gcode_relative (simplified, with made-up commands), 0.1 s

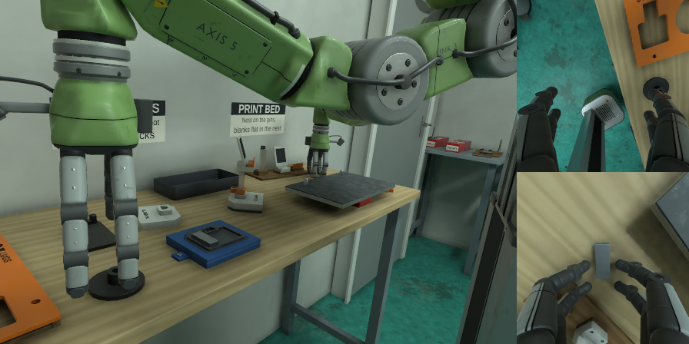R 435 -525 22, 0 0 -100, -53 85 0, 35, tips 18 -25 147, 18 26 147, -18 25 147, -18 -25 146. L 327 491 165, 0 1 -100, 82 -58 0, 126, tips 18 74 147, 18 -74 147, -18 -74 147, -18 74 147. Base. Camera 53 697 318, 44 -86 -24, -88 -47 7

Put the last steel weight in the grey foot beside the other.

T1 G91 G1 X-0.1 Y0.0 Z-2.7 A0.0 B0.0 C0.0 S35.0
